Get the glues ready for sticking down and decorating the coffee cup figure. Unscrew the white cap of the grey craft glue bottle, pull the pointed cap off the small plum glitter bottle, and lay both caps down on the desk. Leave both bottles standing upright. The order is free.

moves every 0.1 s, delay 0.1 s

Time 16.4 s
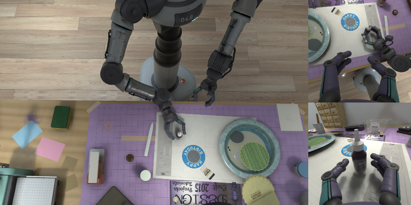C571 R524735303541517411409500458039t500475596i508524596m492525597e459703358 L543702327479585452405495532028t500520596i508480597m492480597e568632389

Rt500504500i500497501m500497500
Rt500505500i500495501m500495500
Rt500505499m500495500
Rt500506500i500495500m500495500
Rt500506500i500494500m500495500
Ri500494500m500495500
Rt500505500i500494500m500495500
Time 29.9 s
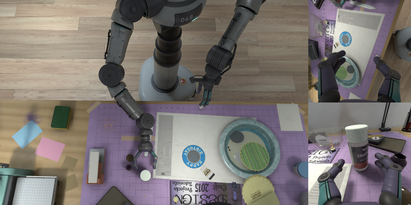C571 R492731270502519402400500498054t500467596i508532597m492532596e462698352 L541694327482589458496542591050t500531596i508470597m492470597e572632390

R500504487 L500499500491545479500
R500502491 L500499500491545479500
R500502495 L500500501491545479500
L500500501491545479500
L500500500491544480500
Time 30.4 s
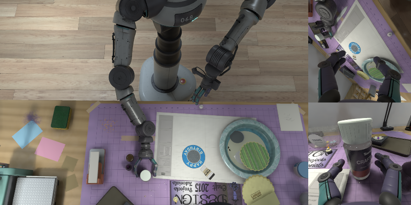C571 R492734264502519402400500498054t500467596i508532597m492532596e470698350 L541694327482589458577539550050t500531596i508470597m492470597e578636389

R500499500 L500499500492536483500
L500499500494526488500
L500500500497514493500
hold
hold
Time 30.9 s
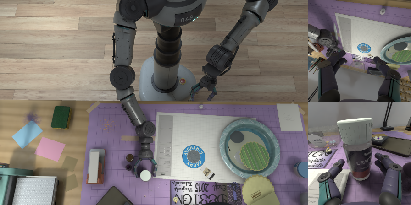C571 R492734264502519402400500498054t500467596i508532597m492532596e471698350 L541694327482589458598518496050t500531596i508470597m492470597e579639389

L500499501
hold
hold
hold
R500500499t500503500i500498500m500498500
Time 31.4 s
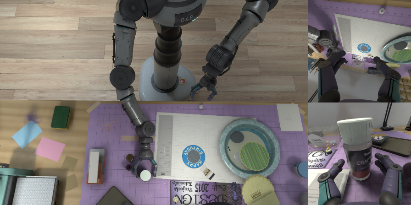C571 R492734264502519402400500498054t500467596i508532597m492532596e471698350 L541694328482589458598518495050t500531596i508470597m492470597e579638389

Rt500506500i500495500m500494500
hold
Ri500495500m500494500
Ri500495500m500495500
Rt500502500i500495500m500495500
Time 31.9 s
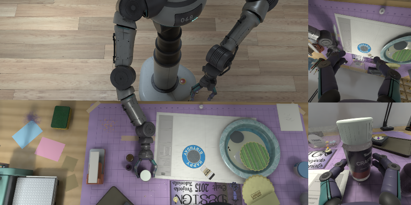C571 R492734264502519402400500498044t500472596i508527597m492527596e471698350 L541694328482589458598518495050t500531596i508470597m492470597e579638389

Rt500505500i500495500m500495500
Ri500495500m500495500
Rt500505500i500495500m500495500
Rt500506499i500495499
Rt500521493i500484496m500485496
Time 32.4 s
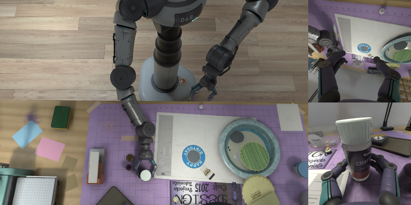C571 R492734264502519402400500498036t500475596i508522597m492522597e471698350 L541694328482589458598518495050t500531596i508470597m492470597e579638389

Rt500533483i500475490m500475490
Rt500535479i500471487m500472487
Rt500535480i500470486m500470487
Rt500533481
Ri500469486m500470486
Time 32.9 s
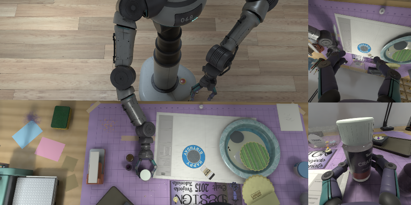C571 R492734264502519402400500498031t500479595i508521597m492521596e471698350 L541694328482589458598518495050t500531596i508470597m492470597e579638389

hold
R500499501 L500500500500501500500
R500496501 L500500500499505498500
R501491502 L500500500498510495500
R502484506499499501500 L500500501496518492500e504505499
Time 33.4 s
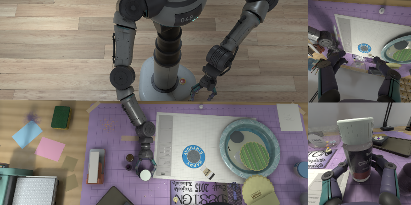C571 R492733264502519402400500498031t500479595i508521597m492521596e470698350 L541694327482589458598517492050t500531596i508470597m492470597e580639389

R504478512498497502500 L500499501495525489500
R509474521496494503500 L500499500494531485500
R514474528494492504500 L500499500492536483500
R521480533493490505500e478498509 L500500501492539482500
R527488536492489506500 L500500501492539481500
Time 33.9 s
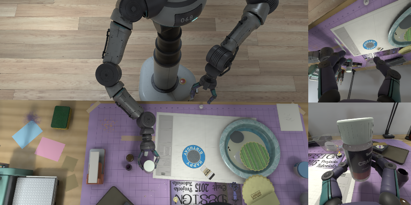C571 R496722272509514401401495490031t500479595i508521597m492521596e457694352 L541694327481589458584493447050t500531596i508470597m492470597e581641388

R531496537492489507500 L500500500492539481500
R534502538492489507500 L500500500492539482500e504506499
R536505538492489506500 L500500500492539482500
R537505538492489506500 L500500500492538482500
R536505538492489506500e511514506 L500499500493532485500
